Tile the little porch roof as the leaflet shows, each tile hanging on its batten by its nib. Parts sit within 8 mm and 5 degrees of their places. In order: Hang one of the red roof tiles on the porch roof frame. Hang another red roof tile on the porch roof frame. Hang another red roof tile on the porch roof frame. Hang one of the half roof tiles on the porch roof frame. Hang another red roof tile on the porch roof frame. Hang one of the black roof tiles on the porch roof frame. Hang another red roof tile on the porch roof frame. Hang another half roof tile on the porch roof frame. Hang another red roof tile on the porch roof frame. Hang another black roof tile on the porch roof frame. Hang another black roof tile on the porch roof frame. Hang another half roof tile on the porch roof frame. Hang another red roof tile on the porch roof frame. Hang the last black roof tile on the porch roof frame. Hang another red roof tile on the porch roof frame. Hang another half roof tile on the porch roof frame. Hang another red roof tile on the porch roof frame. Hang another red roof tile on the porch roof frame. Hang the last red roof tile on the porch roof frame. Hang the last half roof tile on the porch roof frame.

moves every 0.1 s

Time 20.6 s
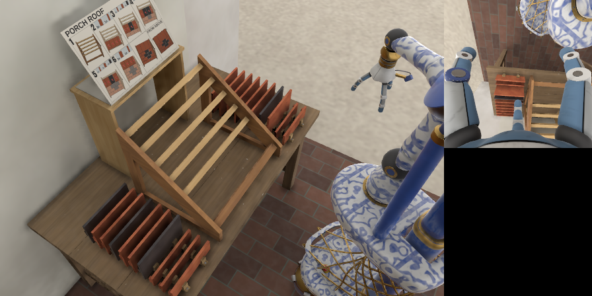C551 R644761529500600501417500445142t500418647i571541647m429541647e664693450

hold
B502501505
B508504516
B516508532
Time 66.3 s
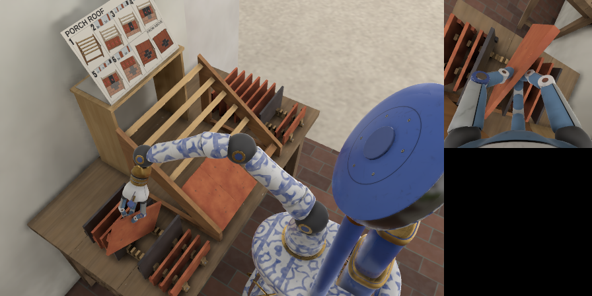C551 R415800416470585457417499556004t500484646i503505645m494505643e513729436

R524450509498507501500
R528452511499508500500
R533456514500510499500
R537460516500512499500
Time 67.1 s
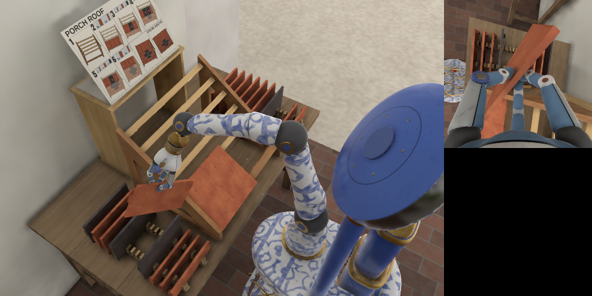C551 R444770429457584468440500580004t500484646i503505645m493505643e547705424

R548498526500517499500
R548504527500517500500
R547508528500517499500
R546509529500517499500
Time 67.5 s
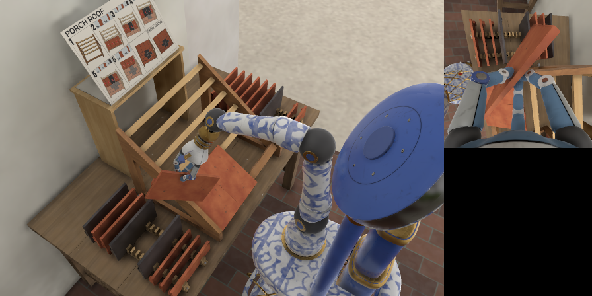C551 R464771440450584480462499592004t500484646i503505645m493505643e562700412

R545510530500517499500
R545510531500517499500
R544510531500517499500
R542510533500518499500
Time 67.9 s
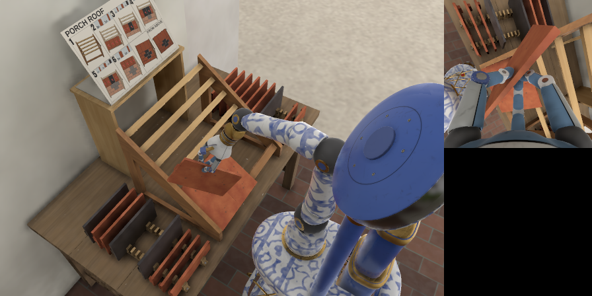C551 R482776454446584492486500599004t500484646i503505645m493505643e570700403

R541510534500518499500
R540510535500518499500
R539510536500518499500
R538511537500518499500
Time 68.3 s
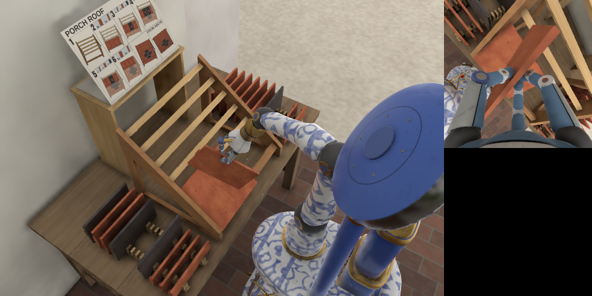C551 R497780467446584505509500600004t500484646i503505645m493505643e572700401

R537511539500518500500
R536511539500518500500
R535512540500518499500
R532514540500517499500
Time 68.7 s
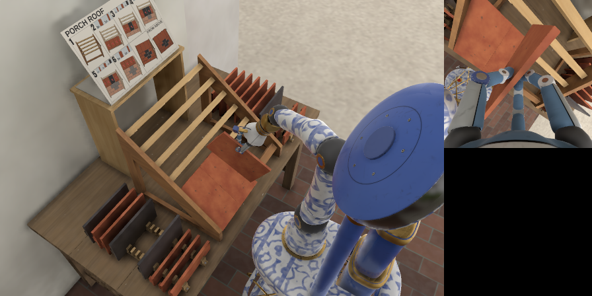C551 R514786486450584519537501593004t500484646i503505645m493505643e571700405

R524519535500514499500
R516522527500511499500
R508520517500507500500
R503514510500504500500
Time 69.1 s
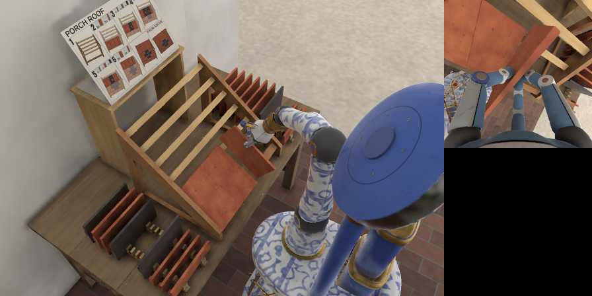C551 R521795498454584527552501586004t500484646i503505645m493505643e569700414

R501507505
hold
hold
hold
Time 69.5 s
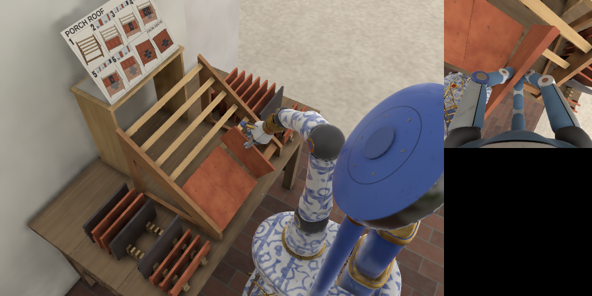C551 R521798499454585528553501585004t500484646i503505645m493505643e568700416

hold
hold
R499499499
hold
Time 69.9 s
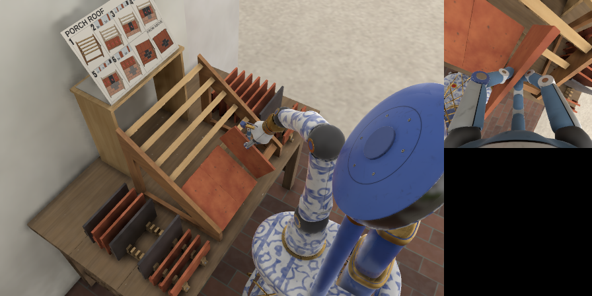C551 R521798499454585528553501585004t500484646i503505645m493505643e568700416

hold
hold
R496505503502497499500
R491512506503494497500
